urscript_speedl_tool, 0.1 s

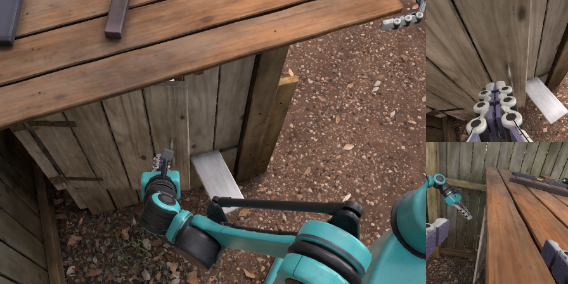R 372 766 720, -95 19 -24, -24 2 97, 116. L -92 1053 465, -7 66 74, 100 2 7, 0. Camera 1935, 3 90 44, 100 -3 0

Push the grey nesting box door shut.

speedl(in_tool([0.000, 0.000, 0.000, 0.00, 0.00, 0.00]), a=5) # right
rq_move(0) # right
speedl(in_tool([0.073, 0.009, 0.178, -0.04, -0.06, -0.04]), a=5) # left
rq_move(255) # left
